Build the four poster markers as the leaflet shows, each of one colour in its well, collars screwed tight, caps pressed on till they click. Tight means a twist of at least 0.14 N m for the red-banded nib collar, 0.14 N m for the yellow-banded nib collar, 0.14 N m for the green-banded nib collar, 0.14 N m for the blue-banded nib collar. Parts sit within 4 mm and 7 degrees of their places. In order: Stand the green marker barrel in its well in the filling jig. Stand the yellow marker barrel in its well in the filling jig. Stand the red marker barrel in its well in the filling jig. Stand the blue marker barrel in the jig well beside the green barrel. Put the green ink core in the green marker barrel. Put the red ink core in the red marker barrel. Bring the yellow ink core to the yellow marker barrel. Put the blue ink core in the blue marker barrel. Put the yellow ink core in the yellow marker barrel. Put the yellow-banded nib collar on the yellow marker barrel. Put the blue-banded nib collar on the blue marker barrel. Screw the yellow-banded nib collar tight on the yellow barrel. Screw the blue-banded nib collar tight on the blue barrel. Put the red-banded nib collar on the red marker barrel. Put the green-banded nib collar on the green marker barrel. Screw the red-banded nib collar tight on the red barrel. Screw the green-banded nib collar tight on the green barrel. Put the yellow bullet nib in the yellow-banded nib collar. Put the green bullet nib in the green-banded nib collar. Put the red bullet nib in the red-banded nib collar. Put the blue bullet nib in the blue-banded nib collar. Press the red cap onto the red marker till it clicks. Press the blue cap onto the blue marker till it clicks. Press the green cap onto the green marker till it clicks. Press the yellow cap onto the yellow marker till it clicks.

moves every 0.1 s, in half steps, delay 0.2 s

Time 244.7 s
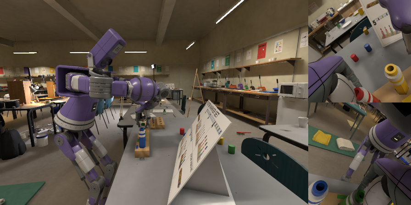C508 R483559432499600500407499537016t515524624i515566625m506544574r490540566e444505395 L481559473500600500400500501016t515476624i515434625m506456574r490460566e481505544

R500500498500604500500i503471488m500500497r500500497 L498500502500598500500i502528488m500500497r500500497
R500500498500608498500t506528490m500500497e418496443 L500498500500602500500t506472490i494527488m500500497e483478580
R500500500500602498500m500500497r500500497 L502498500498596500500t511472490m500500497r500500497
R500500500502574500500 L502498502496572501500i504527489m500500497
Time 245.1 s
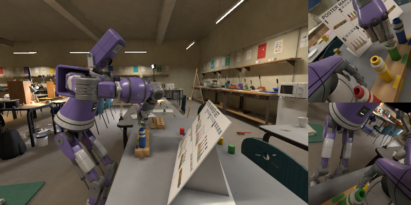C508 R482559432499600499450500587013t512527624i519566626m507544570r490540562e432506385 L481559473500600501421499561011t510472623i524436625m506456570r490460562e479501561

R500500498502548500500t508528490m500500497r500501497 L502498502498546500500t506470489m500500497r500499497
R500500498502534500500 L502500500500532500500e499484504
R500500498502530498500t508528490m500500497r500501498 L502500500500528500500t500474491i505524491m500500497r500499498
R500498500500528498500e480490491 L500498500498528500500t498482495i503516495r500499498
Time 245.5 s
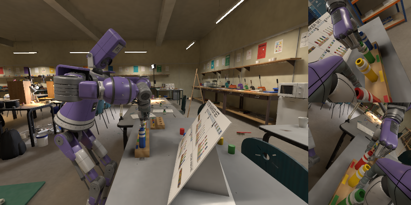C508 R482559433499600500505500600013t513527624i519566626m507544567r490541558e419505378 L481559473500600500464500593013t519474624i515435625m506456566r490459558e477497570

R500500500500530500500 L502498500498530500500t497487497i501512497m500499498r500499499
R500500500500530500500m500501499r500502499 L500500500500530500500r500498499
R500500500500528500500 L500500498500530500500
R500500500500528500500 L500500500500530500500i502514496
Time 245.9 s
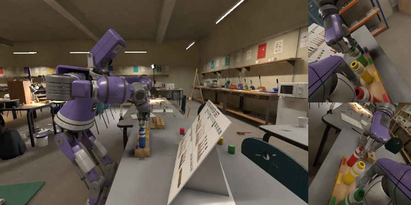C508 R483559432499600500527500596013t516526624i518566626m507544564r490542556e414503375 L481559473501600500485501599014t518474624i516434626m506456563r490458556e476495570

R500500500500530500500 L500500500500528500500
R500498498500530500500 L500500500500528500500t498485496i502515495
R500498500500528500500 L500500500500530500500i503516495
R500500500500528500500 L500500500500530500500t498484495e504508487
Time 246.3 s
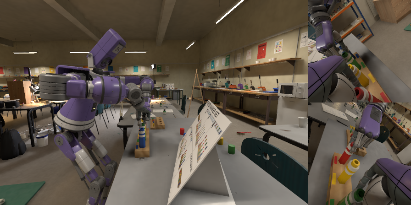C508 R483559432499600500547500588014t517526624i518566626m507545563r490544555e410503374 L481559473500600500507500600015t518474624i515434626m506455563r490456555e477496569

R500500500500530500500 L500500500500530500500t499483495i503517495
R498500500500530500500 L500500500500530500500
R498500500500530500500 L500500500500530500500t499482495i502518494
R500500500500528500500t506529489 L502500500500528500500
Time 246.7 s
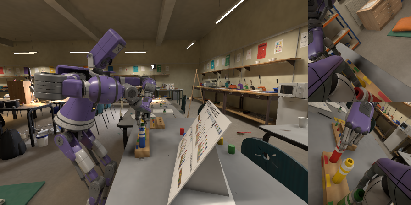C508 R483559432499600500565500576014t517526624i518566626m507545563r490544555e407502373 L481559473500600500528500596015t517474624i515434625m506455563r490456555e477499567

R500500500500528500500 L500500500500528500500t499481495i503519494
R500500500500530500500 L500500500502530500500i503520494
R500500500500530500500 L500500500502530500500t499480494
R500498500500530500500e500496500 L500500498500530500500i503521493
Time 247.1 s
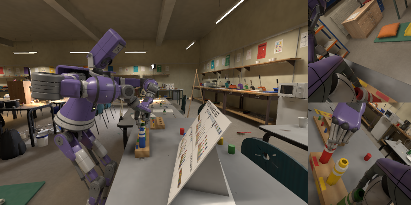C508 R483559432499600500580500560014t517527624i519566626m507545563r490544555e405502372 L481559473500600499549501587014t516474624i515434625m506455563r490456555e478502564

R500498500500530500500 L500500500500528500500t500479494i504522493
R500500500500530500500 L500500500500528500500
R500500500500528500500 L500500500500526500500e504500477
R500498500498522500500 L502500500500520500500
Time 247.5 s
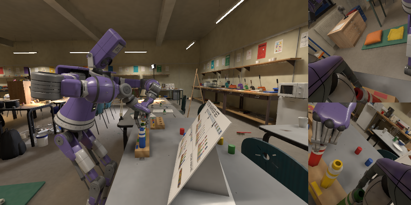C508 R483559432500600501591500541014t516527624i519566626m507545563r490544555e405502372 L481559473500600500567500574014t516474624i515434625m506455563r490456555e479504559

R500498498498516500500t510529489 L502500500502514500500t499477493i503523492
R500500498500512500500 L500500500502510500500t500475492i504526490
R500500498500510500500 L500500500500510498500t500472490i505529488
R500500500500498500500 L500500500500498500500
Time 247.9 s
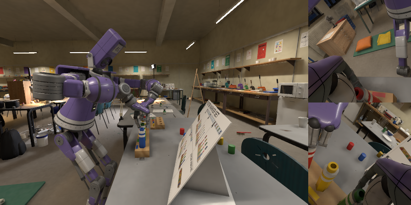C508 R482559433499600500597501526014t514527624i519566626m507545563r490544555e406502373 L481559473500600500578500563014t516474624i515434626m506455563r490456555e480505555

Rt512529489
Lt500471489
hold
hold
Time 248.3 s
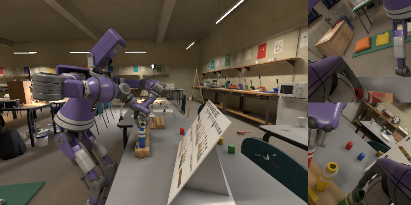C508 R482559432500600500597500525014t515527624i519566626m507545563r490544555e406503373 L481559473500600500578500562014t516474624i515434625m506455563r490456555e480505554

L500500500500512500500
L500500500500524500500
L500500498500528500500
L500502498500528500500t499472490
Rt512529489 L500502498500528500500
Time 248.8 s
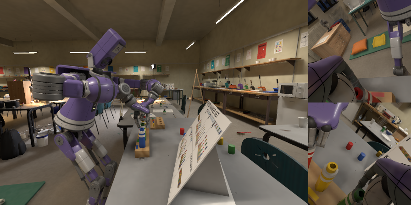C508 R482559432500600500597500525014t516527624i519566626m507545563r490544555e406502373 L481559473500600500583500556014t517473624i515434626m506455563r490456555e480505552

L500502498502528500500
L500502498502528500500e501494469
L502502500500528500500t495472490
L502502500500528500500
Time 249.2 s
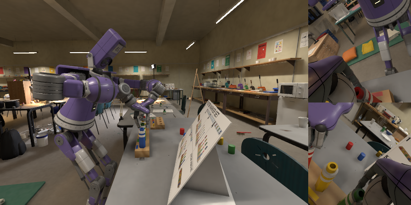C508 R482559432500600500597500525014t516527624i519566626m507545563r490544555e406502373 L481559473500600500593500537014t518473624i515434625m506455563r490456555e481506546

Rt512530488 L500502500500530500500
L500502500500530498500
L500500498500528498500
L500500498500520500500t493472489i506530487
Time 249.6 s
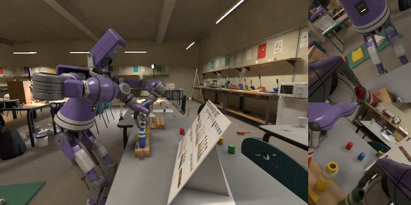C508 R482559432500600500597500525014t517527624i519566626m507545563r490544555e406502373 L481559473499600500598501517013t519473624i515434626m506455563r490456555e481506541

L500502498500514500500
L500500500500512500500
L502500500500510500500
R500500500500500500500 L500500500500500500500t492473489
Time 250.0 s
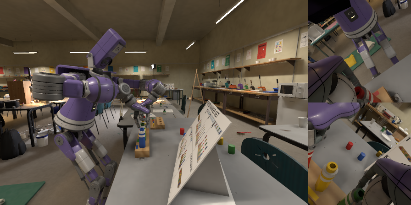C508 R482559432500600500597500525014t518526624i519566626m507545563r490544555e406502373 L481559473499600500600501502013t519473624i515434625m506455563r490456555e480506537

hold
hold
Lt492473490
hold
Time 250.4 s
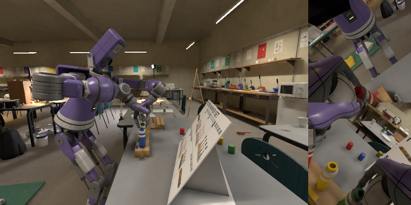C508 R483559432500600500597500526014t518527624i519566626m507545563r490544555e406502373 L481559473499600500600501501013t519473624i515434625m506455563r490456555e480506537

Rt509525491i500472489 Lt493476492i505527490
Rt504511497i499489497 Lt496490497i502512497
Rt499500500i499500500 Lt500501500i500499500
Rt499499500i498501500 Li500499500
Rt501499500i500502500 Lt499501500i500499500
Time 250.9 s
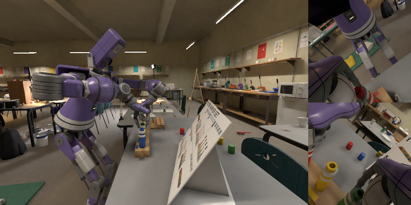C508 R483559432500600500597500526015t518526624i520567626m507545563r490544555e406502373 L481559473499600500600501501014t519474624i515433626m506455563r490456555e480506537

Rt502498500i500502500 Lt499502500i500499500
Rt501496500i500504500m500500501 Lt499504500i500496500m500500501
Rt499494500i498506500m500499505r500498504 Lt498507500i501493499m500501505r500502505
Rt497496500i496504499m500500506r500497506 Lt497504500i500495499m500502507r500503506
Rm500500506r500498507 Li500498500m500501507r500502507
